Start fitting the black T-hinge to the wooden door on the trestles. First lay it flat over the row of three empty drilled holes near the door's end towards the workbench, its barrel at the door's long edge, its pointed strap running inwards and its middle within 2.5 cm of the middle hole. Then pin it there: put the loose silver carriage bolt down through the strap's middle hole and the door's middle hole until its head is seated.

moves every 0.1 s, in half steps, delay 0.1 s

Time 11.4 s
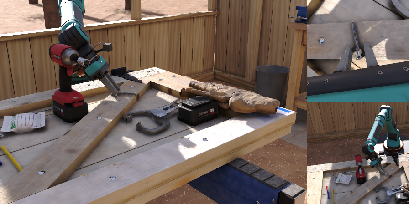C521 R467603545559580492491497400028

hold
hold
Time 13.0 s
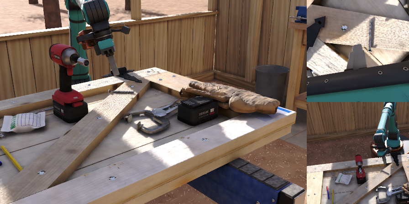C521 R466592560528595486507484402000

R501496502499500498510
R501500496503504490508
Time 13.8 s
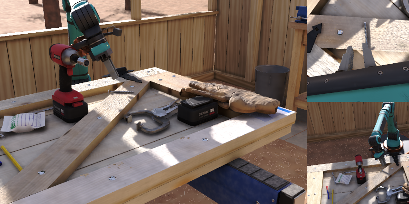C521 R465593555546588489495491401029

R498506477510514469504
R498502482508512474500
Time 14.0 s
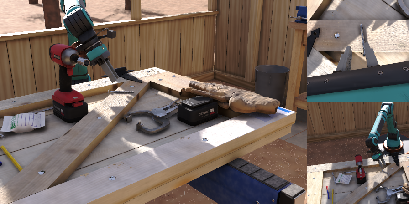C521 R465595553555583490490495401033

R497500486506508481500
R500500494504504488500
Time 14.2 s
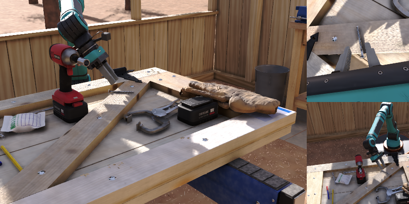C521 R465595551561579490486498401033

hold
R501498502
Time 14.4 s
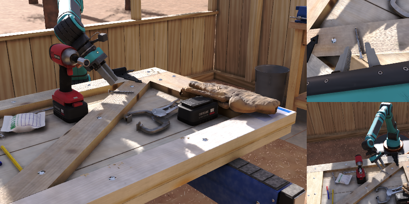C521 R465595550563577490485500401033

hold
hold
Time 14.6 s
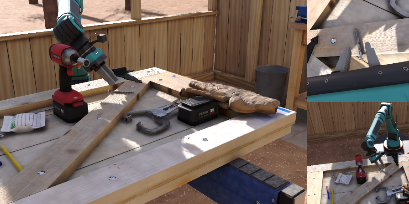C521 R465595550564576490485500401033

R501516502498500501496
R501532504498500501494
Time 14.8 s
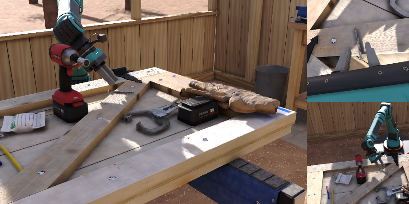C521 R465596550564577490485500401029

R501540504
R501532502500500500500
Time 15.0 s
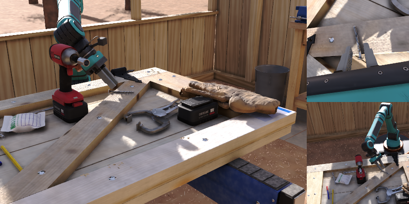C521 R465600550564577490485499401027

R501518502
R501508502
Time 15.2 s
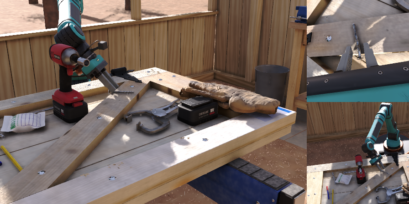C521 R465603550564577490485500401027

hold
hold
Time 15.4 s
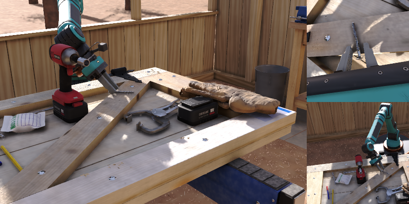C521 R465603550564577490485500401027

R501498502500500500473
hold
hold
